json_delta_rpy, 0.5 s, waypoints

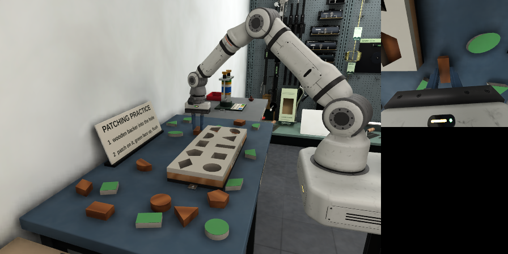R 597 -274 27, 0 0 -100, 100 2 0, 26. Base. Camera 294 863 420, 27 -91 -32, -96 -28 -1

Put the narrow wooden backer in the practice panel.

{"arm": {"position": {"x": -14.0, "y": 20.5, "z": 49.7}, "rotation": {"roll": 0.0, "pitch": 0.0, "yaw": -7.8}, "grip": 0.20}, "base": {"forward": 0.2, "left": 0.0, "turn_left": 0.0}}
